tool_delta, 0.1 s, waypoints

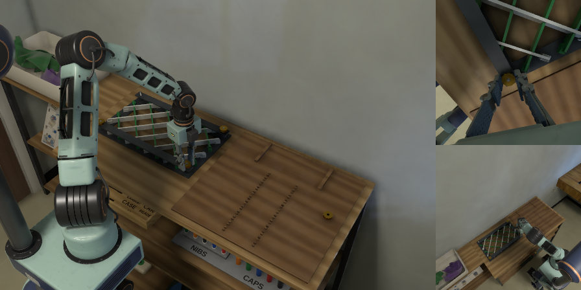R -108 1093 1114, 0 100 1, 73 0 69, 28. Base. Camera 1147, 0 67 74, 100 0 0

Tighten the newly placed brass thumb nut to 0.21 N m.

R500500500500500499472 B500499500
